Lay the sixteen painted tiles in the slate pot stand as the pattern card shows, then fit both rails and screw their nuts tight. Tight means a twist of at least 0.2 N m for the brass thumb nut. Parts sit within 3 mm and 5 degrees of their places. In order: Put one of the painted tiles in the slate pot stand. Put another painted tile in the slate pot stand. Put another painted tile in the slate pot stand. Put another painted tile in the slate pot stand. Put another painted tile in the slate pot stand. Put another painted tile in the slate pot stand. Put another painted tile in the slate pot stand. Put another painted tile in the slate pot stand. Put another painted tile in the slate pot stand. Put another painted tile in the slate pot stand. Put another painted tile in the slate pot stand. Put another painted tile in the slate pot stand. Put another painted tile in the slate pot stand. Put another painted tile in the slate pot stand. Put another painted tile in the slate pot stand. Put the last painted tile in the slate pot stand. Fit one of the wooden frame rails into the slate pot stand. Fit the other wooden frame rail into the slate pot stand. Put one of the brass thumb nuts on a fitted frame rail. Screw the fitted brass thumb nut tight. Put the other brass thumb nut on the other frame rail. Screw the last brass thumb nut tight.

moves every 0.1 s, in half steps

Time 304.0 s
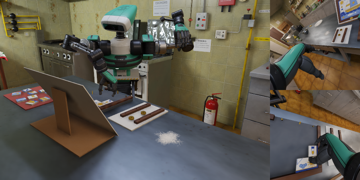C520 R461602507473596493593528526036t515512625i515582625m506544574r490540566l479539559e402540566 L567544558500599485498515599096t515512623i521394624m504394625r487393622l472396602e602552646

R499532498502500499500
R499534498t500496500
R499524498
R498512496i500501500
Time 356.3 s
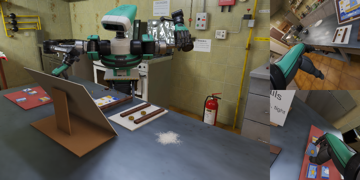C520 R390600535498600499420498440030t514515624i515574625m507545563r490542556l478542551e350550611 L567544558500599485498515599096t515512623i521394624m504394625r487393622l472396602e602552646

R623500478500492500500e549462402
R621500479502490499500e559468404
R620500478501490497500e568474408
R622498477499492498500e576478415
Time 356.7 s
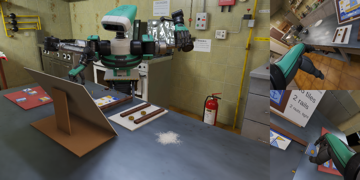C520 R417600531498600499424498435030t514515624i515574625m507545563r490542556l478542551e363543590 L567544558500599485498515599096t515512623i521394624m504394625r487393622l472396602e602552646

R620498478499492498500e584482420
R614502479500490500500e585486431
R604506482500492500500
R576516486499494498500
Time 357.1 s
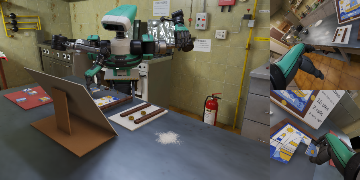C520 R441601526497600499428497431030t514515624i515574625m507545563r490542556l478542551e382540575 L567544558500599485497515599096t515512623i521394624m504394625r487393622l472396602e602552646

R547526490
R520520496499498498500
hold
hold
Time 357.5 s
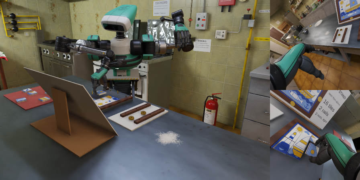C520 R448605525498600498429497430030t514515624i515574625m507545563r490542556l478542551e387542571 L567544558500599485498515599096t515512623i521394624m504394625r487393622l472396602e602552646

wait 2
R500500500
hold
R499500503
hold
